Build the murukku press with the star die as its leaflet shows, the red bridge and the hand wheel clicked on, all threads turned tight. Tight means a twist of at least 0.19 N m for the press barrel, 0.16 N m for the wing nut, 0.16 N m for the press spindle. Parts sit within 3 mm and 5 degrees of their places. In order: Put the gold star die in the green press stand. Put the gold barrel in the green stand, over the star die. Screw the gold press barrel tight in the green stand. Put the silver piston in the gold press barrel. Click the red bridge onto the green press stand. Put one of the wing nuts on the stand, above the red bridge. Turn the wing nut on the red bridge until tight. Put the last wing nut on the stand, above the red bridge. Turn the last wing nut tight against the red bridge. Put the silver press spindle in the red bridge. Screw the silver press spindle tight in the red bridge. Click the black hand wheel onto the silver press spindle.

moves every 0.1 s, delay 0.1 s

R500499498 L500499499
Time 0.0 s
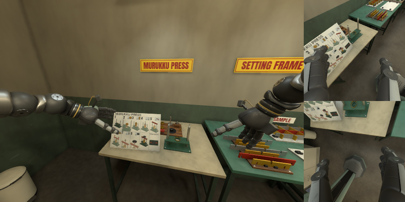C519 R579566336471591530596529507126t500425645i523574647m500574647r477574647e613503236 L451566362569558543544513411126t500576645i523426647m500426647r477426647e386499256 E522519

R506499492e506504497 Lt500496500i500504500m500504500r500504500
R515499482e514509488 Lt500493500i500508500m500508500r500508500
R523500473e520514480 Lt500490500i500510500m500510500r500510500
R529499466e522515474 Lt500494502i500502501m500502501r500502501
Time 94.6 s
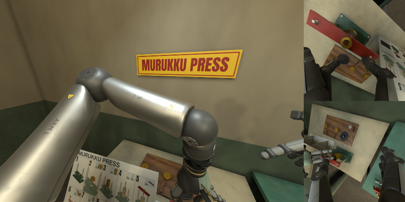C519 R601566310471591530596529507126t500425645i523574647m500574647r477574647e627515214 L529604302500600500401500487036t500528645i523398629m500474647r477404635e459512323 E522519

L489499488
L485499492e491497499
L483500497
L483500503
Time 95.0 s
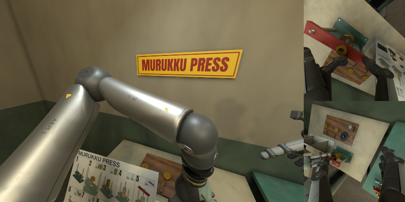C519 R601566310471591530596529507126t500425645i523574647m500574647r477574647e627515214 L525604297501600500401501487036t500528645i523398629m500474647r477404635e457511323 E522519

L486500509
L491500513
L496500515
L501499515
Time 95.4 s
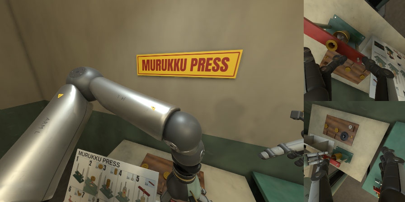C519 R601566310471591530596529507126t500425645i523574647m500574647r477574647e627515214 L520605301501600500401501488036t500528645i523398629m500474647r477404635e452512324 E522519

L507499512
L512500508
L514500502
L515499497
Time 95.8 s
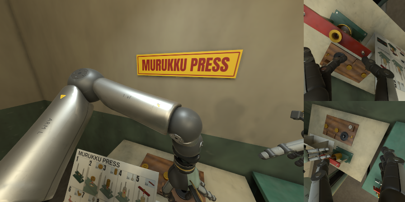C519 R601566310471591530596529507126t500425645i523574647m500574647r477574647e627515214 L523605306500600500401500487036t500528645i523398629m500474647r477404635e453513325 E522519

L512499491
L508499487
L503499485e509497495
L498500484
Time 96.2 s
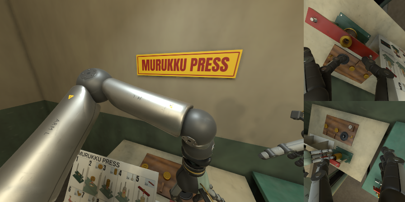C519 R601566310471591530596529507126t500425645i523574647m500574647r477574647e627515214 L529605303500600500401500487036t500528645i523398629m500474647r477404635e459512324 E522519

L491500486
L486499489500500500500
L484499494
L483500499
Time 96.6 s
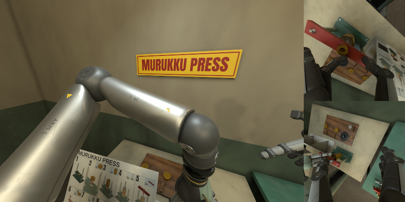C519 R601566310471591530596529507126t500425645i523574647m500574647r477574647e627515214 L526605298500600501401500487036t500528645i523398629m500474647r477404635e458511323 E522519

L485500506
L487500510
L492500510
L495500507t500498500m500502500r500493494
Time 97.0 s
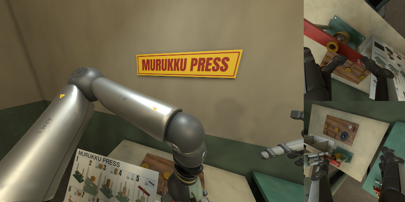C519 R601566310471591530596529507126t500425645i523574647m500574647r477574647e627515214 L520605300500600500401500487036t500528645i523398629m500474647r477404635e452512325 E522519

L495499502t500495500m500505500
L493499497t500495500m500505500
L494499496t500495500m500505500
Lt500497499m500504499r500498498
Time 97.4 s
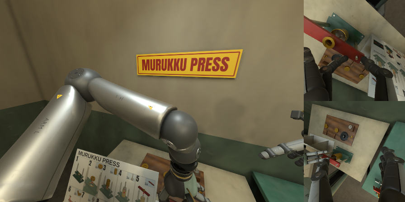C519 R601566310471591530596529507126t500425645i523574647m500574647r477574647e627515214 L518605301500600500401500487029t500525645i523398629m500478647r477399631e450512325 E522519

Lt500494498i500502501m500509497r500501500
L499500500t500499500i500500499m500501500r500499499
Lt500496499i500501500m500505499r500499499
Lt500501501i500498498m500497502r500496496
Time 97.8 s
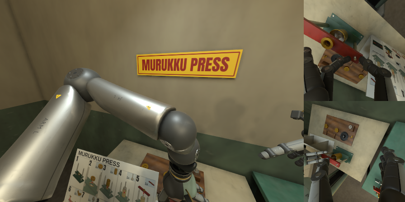C519 R601566310471591530596529507126t500425645i523574647m500574647r477574647e627515214 L518605301500600500401500487018t500520644i523400631m500484645r477401633e450512325 E522519

Lt500499500i500499500m500502500r500497497 E498508
Lt500495499i500501501m500508498r500499499 E492531
Lt500490497i500506505m500514494r500503502 E483563
Li500506505r500505504 E474597
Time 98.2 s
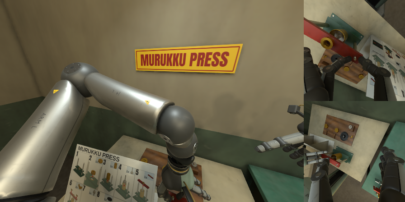C523 R600564312470591529595529508126t500425645i523574647m500574647r477574647e627513216 L516603301500600500401500486011t500518644i523399630m500488645r477402634e448511324 E521523

Li500506505m500506497r500505504 E467620
Li500506505r500503502 E464631
Li500507505m500501500r500502501 E466625
Li500507504r500502501 E472603
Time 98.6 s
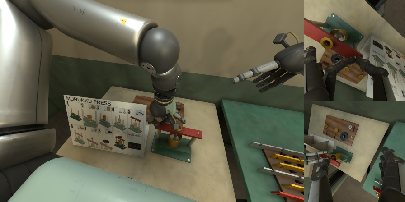C552 R588554329466591525593529521126t500425645i523574647m500574647r477574647e627503238 L506593307500600500404500473000t500511642i523406636m500496641r477410639e435501321 E513551

Li500507504m500501500r500503502 E481569
Li500507504r500505503
Li500507504
Li500507504
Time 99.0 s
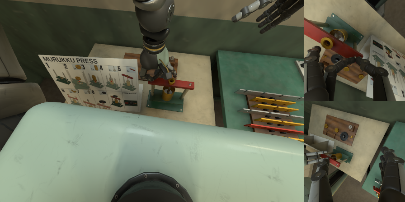C569 R579550341465591522591529528126t500425645i523574647m500574647r477574647e627498253 L500588313500600500406500465000t500511642i523415642m500496641r477414641e428496321 E509568

Li500505503r500502501
Li500504502r500502501
Li500502501r500502501
Lr500502501
Lt500508503i500480487m500487505r500484489
Lt500509503i500478485m500485505r500484489
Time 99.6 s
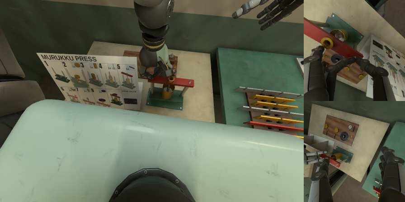C569 R579550341465591522591529529126t500425645i523574647m500574647r477574647e627498254 L500588313500600500407500465000t500511642i523419644m500495642r477417643e428496320 E509569

Li500483488
L499498499t500504501i500492493m500495501r500491493
L499489499t500505501m500496501
L499480498t500506500i500499499m500495500e496489491
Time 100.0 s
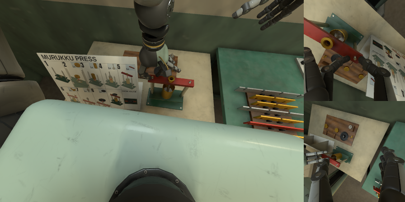C569 R579550341465591522591529529126t500425645i523574647m500574647r477574647e627498254 L500588313500600500406500465020t500519645i523399630m500482646r477399631e428496320 E509569

L498473496t500505500i500497497e495485487
L498469495e495480482
L498470494i500497497m500499500e495477479
L498474493e496482482
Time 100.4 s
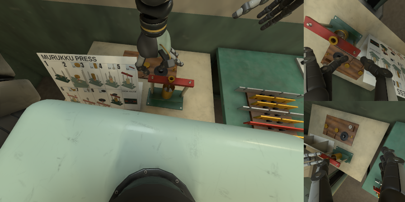C569 R579550341465591522591529529126t500425645i523574647m500574647r477574647e627498254 L500576312500600501407500465029t500524645i523399631m500477646r477397629e426489315 E509569

L498485495e498492491
hold
hold
hold
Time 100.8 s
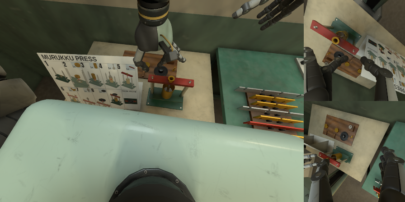C569 R579550341464591522591529529126t500425645i523574647m500574647r477574647e627498254 L500571310500600500407500464030t500525645i523400631m500477646r477397629e424484310 E509569

hold
hold
B498500500
B492500500
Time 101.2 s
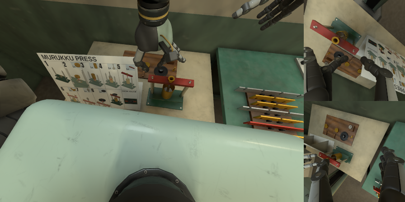C569 R579550341465591522591529529126t500425645i523574647m500574647r477574647e627498254 L500571310500600500407500464030t500525645i523400631m500477646r477397629e425485310 E509569

B484500500
B475500500
B467500500
B459500500
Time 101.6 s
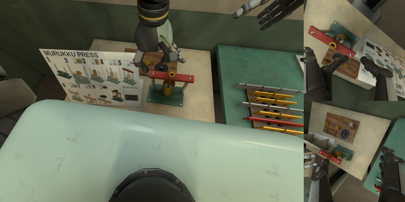C569 R579550341464591522591529529126t500425645i523574647m500574647r477574647e627498254 L500571310500600500407500464030t500525645i523400631m500477646r477397629e425484310 E509569

B453500500
B447500500
B442500500
B437500500
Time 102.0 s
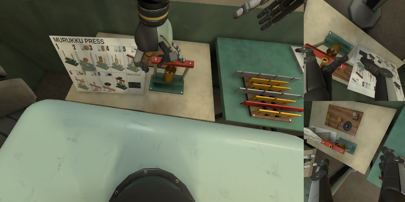C569 R579550341464591522591529529126t500425645i523574647m500574647r477574647e627498256 L500571310500600500407500464030t500525645i523400631m500477646r477397629e425484312 E509569

B434500500
B431500500
B429500500
B429500500
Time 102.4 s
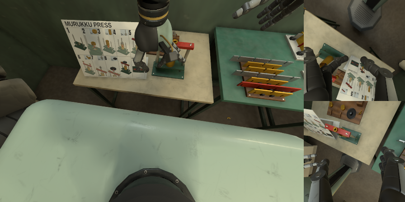C569 R579550341464591522591529529126t500425645i523574647m500574647r477574647e627498257 L500571310500600500407500464030t500525645i523400631m500477646r477397629e425484313 E509569

B430500500
B432500500
B434500500
B439500499
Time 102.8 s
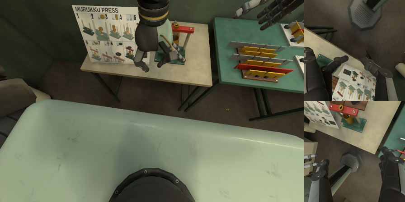C569 R579550341465591522591529529126t500425645i523574647m500574647r477574647e627498258 L500571310500600500407500464030t500525645i523400631m500477646r477397629e425485314 E509569

B444500499
B449500500
B455500500
B462500500
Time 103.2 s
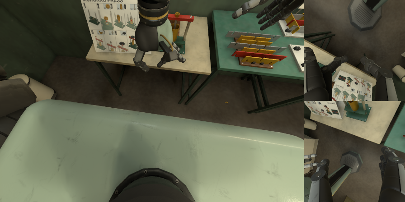C569 R579550342465591522591529529126t500425645i523574647m500574647r477574647e627498257 L500571311500600501407500464030t500525645i523400631m500477646r477397629e425485313 E509569

B469500500
B477500500
B486500500
hold
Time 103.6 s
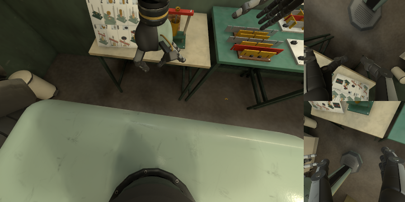C569 R579549342465591522591529529126t500425645i523574647m500574647r477574647e627498256 L500571311500600501407500464030t500525645i523400631m500477646r477397629e425485312 E509569

hold
hold
hold
hold
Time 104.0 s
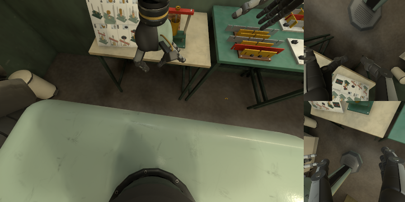C569 R579550341465591522591529529126t500425645i523574647m500574647r477574647e626498253 L500571310500600500407500464030t500525645i523400631m500477646r477397629e425485309 E509569

hold
hold
hold
hold
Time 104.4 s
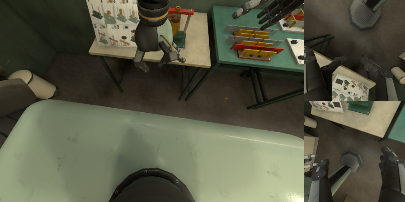C569 R579550341465591522591529529126t500425645i523574647m500574647r477574647e627498254 L500571310500600500407500464030t500525645i523400631m500477646r477397629e425485310 E509569

B501499499
B502496497
B505491494
B508486491
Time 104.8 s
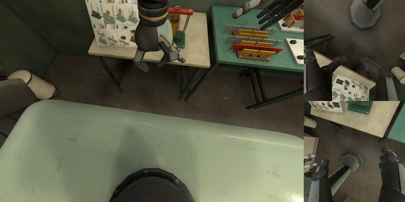C569 R579549341465591522591529529126t500425645i523574647m500574647r477574647e627498254 L500571310500600500407500464030t500525645i523400631m500477646r477397629e425485310 E509569

B511482488
B513478484
B515474481
B517469479
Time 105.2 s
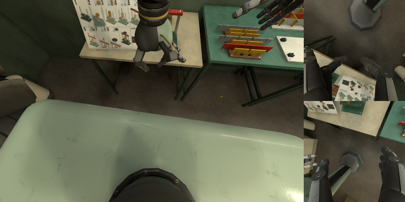C569 R579550341465591522591529529126t500425645i523574647m500574647r477574647e625498254 L500571310500600500407500464030t500525645i523400631m500477646r477397629e423485309 E509569

B520465476
B522461473
B524457470
B526453468
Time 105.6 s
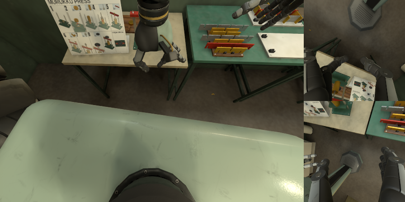C569 R579550341465591522591529529126t500425645i523574647m500574647r477574647e624498254 L500571310500600500407500464030t500525645i523400631m500477646r477397629e422485308 E509569

B527450466
B528448464
B530446462
B532443460
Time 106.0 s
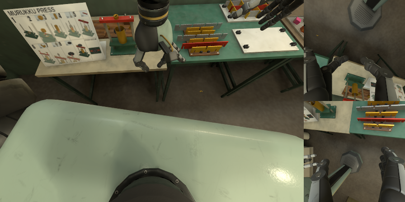C569 R579550341465591522591529529126t500425645i523574647m500574647r477574647e623498254 L500571310500600500407500464030t500525645i523400631m500477646r477397629e420485307 E509569

B532440459
B533439458
B534437457
B535436456
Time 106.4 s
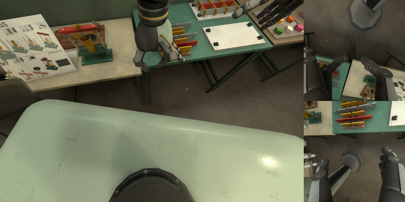C569 R579550341465591522591529529126t500425645i523574647m500574647r477574647e623498254 L500571310500600500407500464030t500525645i523400631m500477646r477397629e420485307 E509569

B535434455
B535435455
B535435455
B535434454
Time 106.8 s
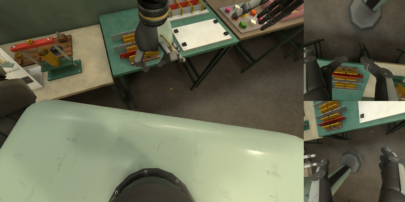C569 R579550341464591522591529529126t500425645i523574647m500574647r477574647e622498254 L500571310500600500407500464030t500525645i523400631m500477646r477397629e419484307 E509569

B535435455
B535436456
B534437457
B533438457
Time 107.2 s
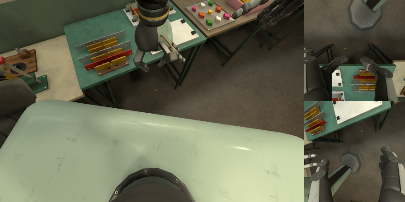C569 R579550341464591522591529529126t500425645i523574647m500574647r477574647e622498254 L500571310500600500407500464030t500525645i523400631m500477646r477397629e419484307 E509569

B532439458
B531442460
B531444462
B530447464
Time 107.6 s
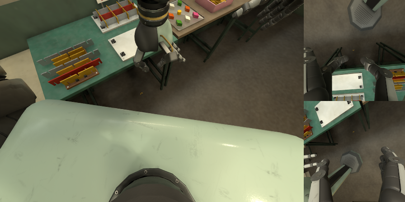C569 R579550341464591522591529529126t500425645i523574647m500574647r477574647e623498254 L500571310500600500407500464030t500525645i523400631m500477646r477397629e420484307 E509569

B528450465
B525454468
B524457470
B522461473
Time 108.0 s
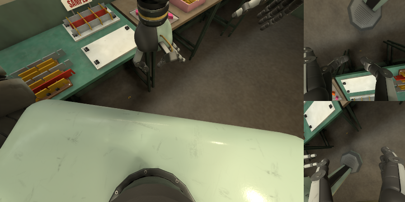C569 R579550341464591522591529529126t500425645i523574647m500574647r477574647e623498254 L500571310500600500407500464030t500525645i523400631m500477646r477397629e420484308 E509569

B520465475
B518468478
B515473481
B513477484
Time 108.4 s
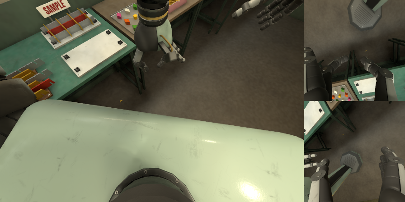C569 R579550341464591522591529529126t500425645i523574647m500574647r477574647e624498254 L499571310500600500407500464030t500525645i523400631m500477646r477397629e422485308 E509569

B511481487
B509485490
B506490493
B503495496
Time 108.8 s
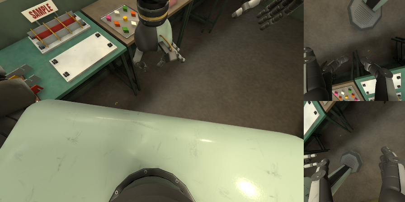C569 R579550341464591522591529529126t500425645i523574647m500574647r477574647e625498254 L499571310500600500407500464030t500525645i523400631m500477646r477397629e423485309 E509569

hold
hold
hold
hold
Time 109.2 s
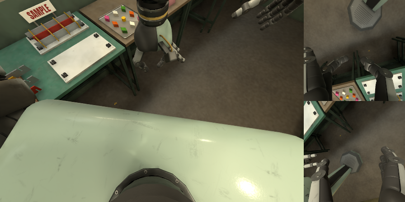C569 R579549341465591522591529529126t500425645i523574647m500574647r477574647e627498254 L500571310500600500407500464030t500525645i523400631m500477646r477397629e424485310 E509569

hold
hold
hold
hold
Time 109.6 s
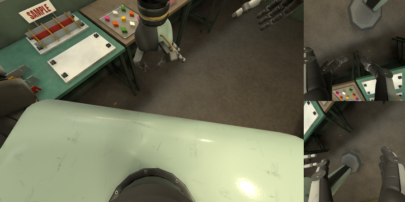C569 R579550341464591522591529529126t500425645i523574647m500574647r477574647e626498254 L500571310500600500407500464030t500525645i523400631m500477646r477397629e424485310 E509569

hold
Lt500507503m500492503
Lt500524506m500476505
Lt500537503m500460502
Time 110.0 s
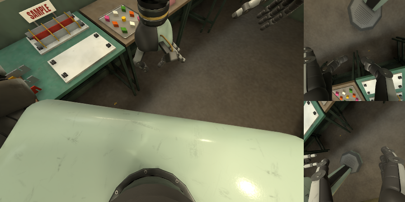C569 R579550341465591522591529529126t500425645i523574647m500574647r477574647e627498254 L500571310500600500407500464037t500528646i523400631m500473648r477397629e425485310 E509569

Lt500540498m500459497
Lt500529496m500471495
Lt500520495
hold
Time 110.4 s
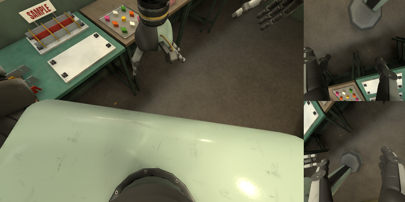C569 R579550341465591522591529529126t500425645i523574647m500574647r477574647e627498254 L500571310500600500407500464121t500568647i523400631m500429647r477397629e425485310 E509569

hold
L502516504500498500500t500501499i500498498m500502500
L506533510500495500500t500496499m500505500
L508545515500493500500t500492500m500508500
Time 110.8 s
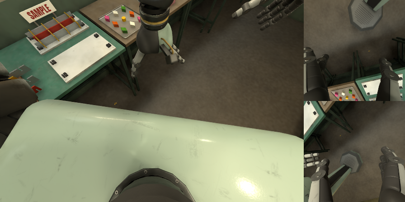C569 R579549341465591522591529529126t500425645i523574647m500574647r477574647e627498254 L501576312500600500407500462126t500573645i523400631m500428647r477397629e426486312 E509569

L509549517500492500500t500490500m500510500e519524523
L509551516500493499500t500490500m500510500e520525522
L509551515501493499500t500491500m500511500
L509551515501492500500t500493500m500504500
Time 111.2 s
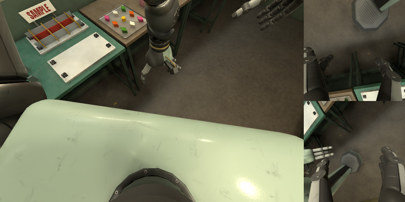C569 R579550341465591522591529529126t500425645i523574647m500574647r477574647e626499254 L505597319500600500412499453104t500562645i523400632m500440647r477397629e434496321 E509569

L510552516500492500500t500495500m500504500
L510551517500492499500t500504500m500504500r500501500e519534517
L509552517501492499500t500500501i500499499m500511501r500502502e519534514
L509551516501493499500t500501499i500497497m500501500r500499500e519535512
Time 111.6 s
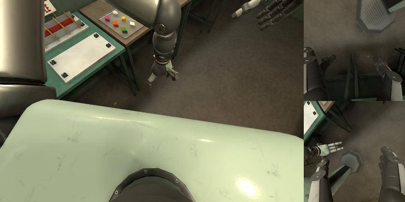C569 R579550341465591522591529529126t500425645i523574647m500574647r477574647e626498253 L510620326499600499418499442095t500559646i523400632m500446647r477398630e443510330 E509569

L509551516501493499500t500496499e519538511
L509551517501492500500t500496500i500497497m500502500e518539510
L509551516500492500500t500497499i500496496m500498499e519539507
L508543514500494499500e515533504
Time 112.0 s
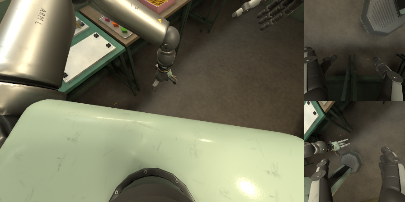C569 R579550341465591522591529529126t500425645i523574647m500574647r477574647e626498253 L514643333499600500426499433090t500557645i523401633m500449647r477398630e452526334 E509569

L506534511501495499500i500496496e512527502
L503518506
L500505501
hold
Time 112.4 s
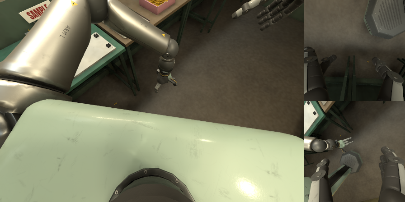C569 R579550341465591522591529529126t500425645i523574647m500574647r477574647e626498253 L517655337500600500430500429091t500555645i523402633m500446646r477398630e457538335 E509569

Li500496496
hold
R499501499 L499501499
R499504499e499505502 L499504499i500496496e501506500
